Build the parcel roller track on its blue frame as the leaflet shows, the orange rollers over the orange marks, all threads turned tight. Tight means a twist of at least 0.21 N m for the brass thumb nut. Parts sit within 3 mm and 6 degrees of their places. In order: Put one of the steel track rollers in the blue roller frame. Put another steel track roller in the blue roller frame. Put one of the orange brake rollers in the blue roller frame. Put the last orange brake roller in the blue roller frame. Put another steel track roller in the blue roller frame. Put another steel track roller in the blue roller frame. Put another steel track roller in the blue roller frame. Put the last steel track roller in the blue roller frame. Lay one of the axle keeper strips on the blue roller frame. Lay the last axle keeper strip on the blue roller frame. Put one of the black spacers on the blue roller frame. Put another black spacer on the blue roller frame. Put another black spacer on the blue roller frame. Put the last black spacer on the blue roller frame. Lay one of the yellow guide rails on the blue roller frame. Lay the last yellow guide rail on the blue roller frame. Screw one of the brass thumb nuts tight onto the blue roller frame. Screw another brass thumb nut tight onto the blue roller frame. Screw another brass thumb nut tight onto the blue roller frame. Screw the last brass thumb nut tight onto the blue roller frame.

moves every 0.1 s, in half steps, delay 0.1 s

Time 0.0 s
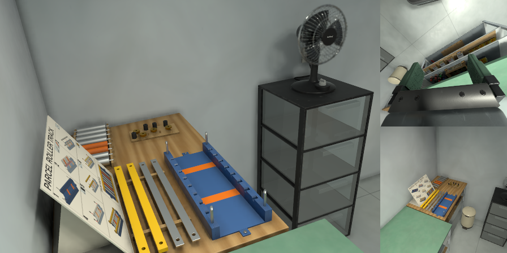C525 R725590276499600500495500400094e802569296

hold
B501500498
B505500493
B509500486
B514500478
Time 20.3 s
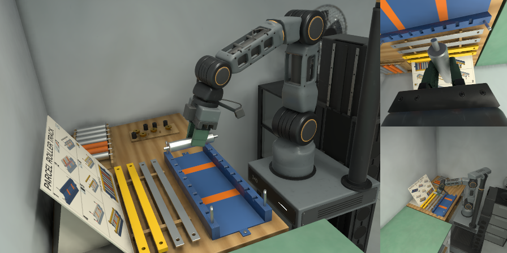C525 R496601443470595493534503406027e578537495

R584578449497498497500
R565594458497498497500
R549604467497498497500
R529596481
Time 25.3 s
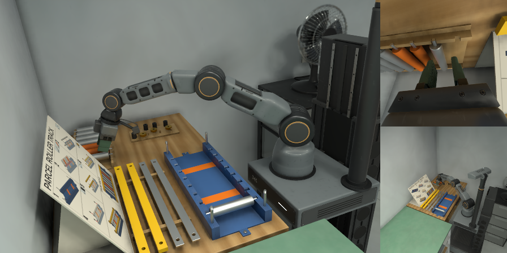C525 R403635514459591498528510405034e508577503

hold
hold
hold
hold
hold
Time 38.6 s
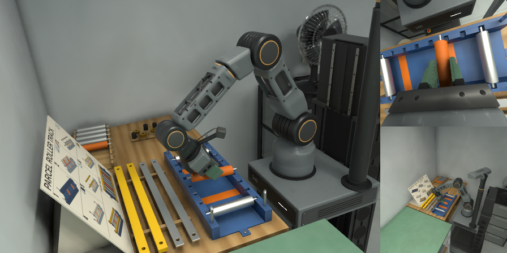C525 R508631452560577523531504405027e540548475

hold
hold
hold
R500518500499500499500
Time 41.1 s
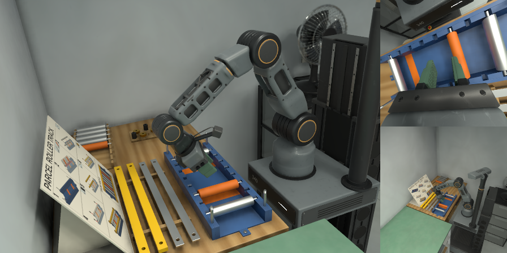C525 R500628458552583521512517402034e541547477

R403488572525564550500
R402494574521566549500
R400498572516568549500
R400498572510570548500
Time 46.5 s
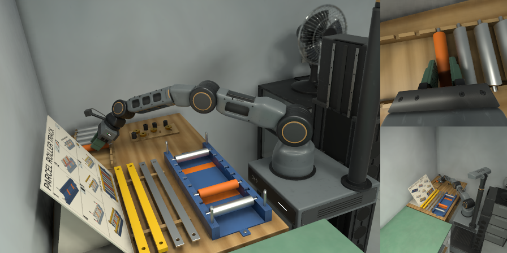C525 R389643537429570491477489597027e504593516

hold
hold
R503500497497514500500
R507500496497524500500
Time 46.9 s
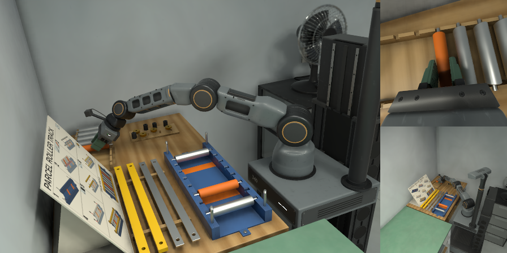C525 R389643536429570493480489597027e504591516

R509500495496526501500
R509500495494522500500
R507500496494520500500
R507500496494520500500
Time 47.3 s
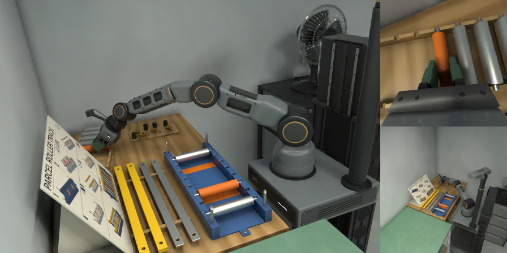C525 R391643535429570500492492599027e505586513

R506500497494520500500
R506500500494520500500
R506500500494518500500
R504500502496516501500
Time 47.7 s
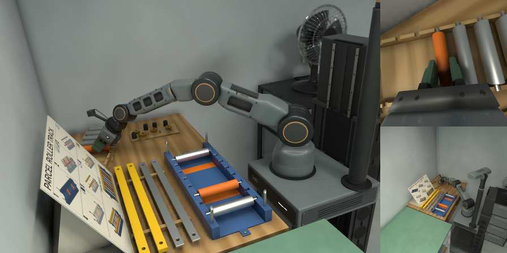C525 R392643534429570505503496600027e506584512

R504500502497512500500
hold
hold
hold
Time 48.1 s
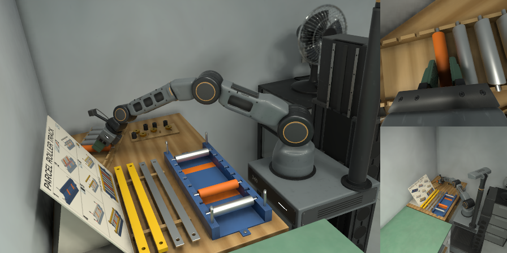C525 R392643534429570507508498600027e506583511

hold
hold
R503502506
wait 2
R507500502500504500500
R511500500500500500500
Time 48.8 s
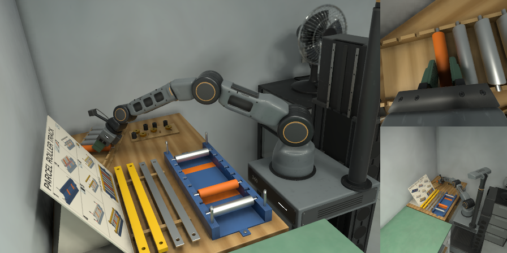C525 R392643534429570507508499600027e506583511

R508502500501494499500
R503498500501490499500
R500476500500492500500
R500448500501494499500
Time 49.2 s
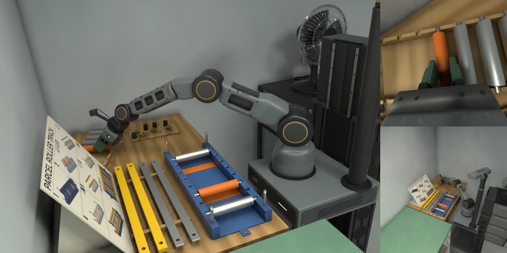C525 R393643534429571504504498600027e507582512

R509418497507492496500
R520404492516486491500
R539400480530470480500
R556408472543454470500
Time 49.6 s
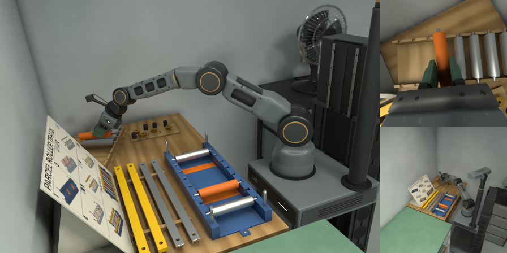C525 R397625533433574504494490599027e510575511

R566430468546444465500
R572450468545440463500
R572466468541436462500
R573474467539434460500
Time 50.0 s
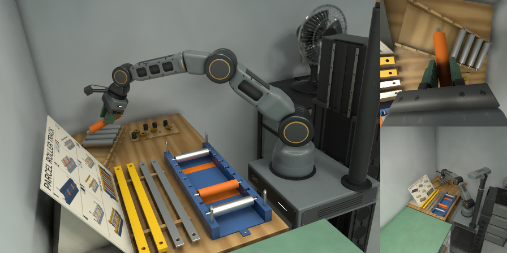C525 R411611526451587507450465579027e517564506

R573482467535432459500
R573486467529430458500
R573490467524428458500
R573494467520428457500
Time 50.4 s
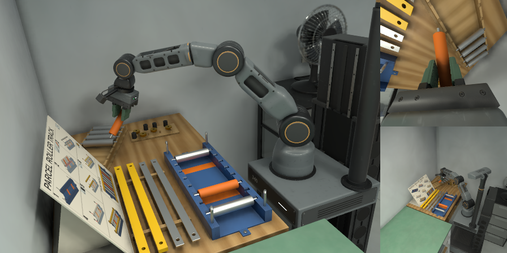C525 R427607519474596511410472534027e523558502

R572498465515426455500
R572500465511426454500
R575502465507426455500
R573502467501426455500
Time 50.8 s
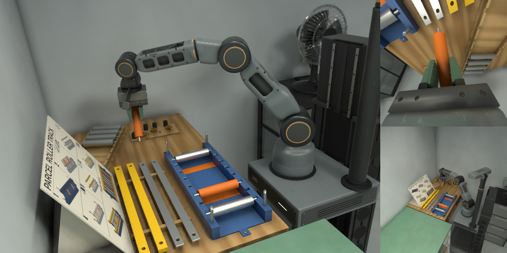C525 R443606512499599515402502479027e527554498

R573504467496426452500
R573508467493428452500
R575510465487430452500
R575510465483430450500
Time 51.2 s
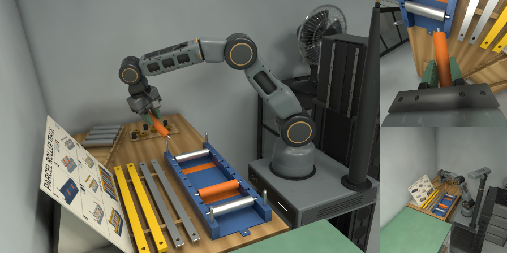C525 R459607505523595519433530432027e531551495

R573516467477432450500
R572522465475434450500
R572530465469436450500
R572540465466438450500
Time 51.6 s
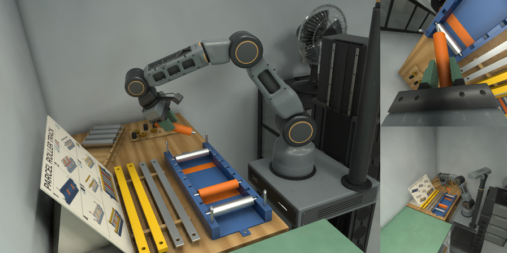C525 R475611498546586522488531406027e533549492

R569562468465444451500
R562578472466454458500
R540580481477470472500
R520566492489486486500
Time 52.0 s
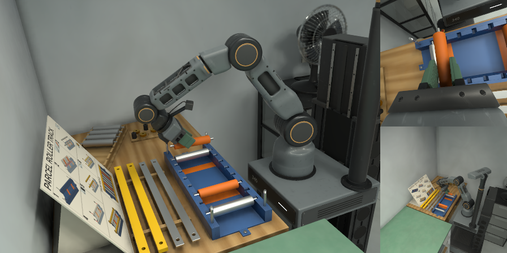C525 R489625492564573524531504405027e532551489

R506540497
hold
R500500500499500501500
hold
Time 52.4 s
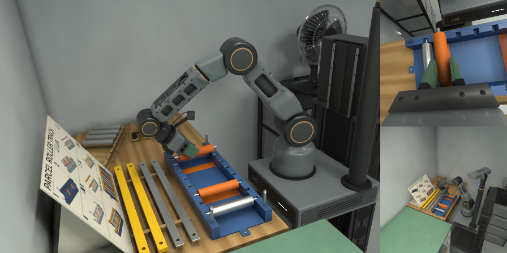C525 R490632491566571525535500406027e528553488

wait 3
R499498499
R497498497
hold
hold
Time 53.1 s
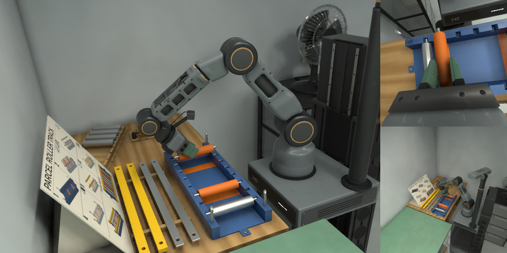C525 R490632491566571524535500406027e528553488

hold
R501518501500502500500
R501536501500504503500
R501536501
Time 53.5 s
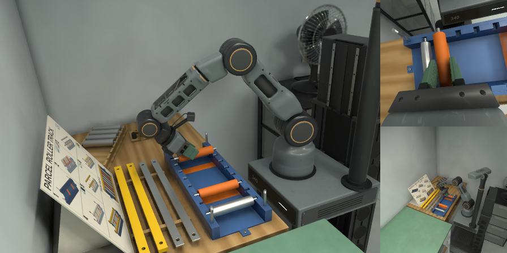C525 R490635491566572524534500406027e528554488

R500526500
R500518500
R500514500
hold
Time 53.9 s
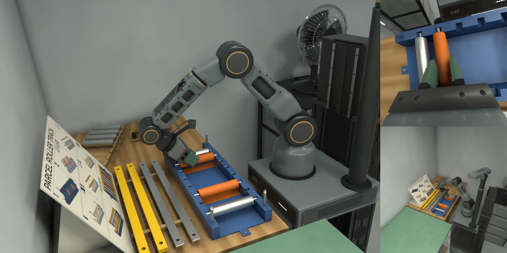C525 R490640491565572523533500406027e525555488

R500502500
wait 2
R500500500500500500510
R500500500500500500507
hold
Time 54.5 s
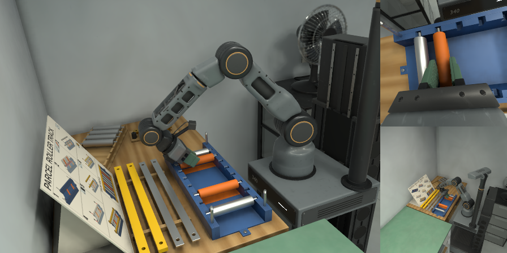C525 R490641491565572523533500406027e525556488

hold
R500486500
R500464500
R489444505507508507500
